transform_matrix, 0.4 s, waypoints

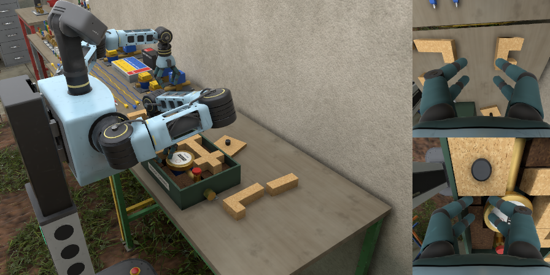R 291 19 887, 0 -1 -100, 100 0 0, 26, tips 19 -21 131, 19 21 131, -19 21 131, -19 -20 130. L 547 444 959, 0 0 -100, 100 -6 0, 46, tips 19 31 131, 19 -31 131, -19 -31 131, -19 31 131. Base. Camera -166 -1022 1660, 45 72 -53, 84 -55 -3
right matrix: -0.004 1.000 -0.002 0.291 1.000 0.004 -0.005 0.019 -0.005 -0.002 -1.000 0.887; gripper: 0.026; thumb: 0.019 -0.021 0.131; index: 0.019 0.021 0.131; middle: -0.019 0.021 0.131; ring: -0.019 -0.020 0.130
left matrix: 0.059 0.998 -0.001 0.547 0.998 -0.059 -0.001 0.444 -0.001 -0.001 -1.000 0.959; gripper: 0.046; thumb: 0.019 0.031 0.131; index: 0.019 -0.031 0.131; middle: -0.019 -0.031 0.131; ring: -0.019 0.031 0.131
base: 0.000 0.000 0.000

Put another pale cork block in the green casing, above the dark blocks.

right matrix: -0.004 1.000 -0.002 0.290 1.000 0.004 0.003 0.017 0.003 -0.002 -1.000 0.921; ring: -0.019 -0.021 0.131
left matrix: 0.059 0.998 -0.001 0.547 0.998 -0.059 0.000 0.443 0.000 -0.001 -1.000 0.959; gripper: 0.047; thumb: 0.019 0.030 0.131; ring: -0.019 0.032 0.131
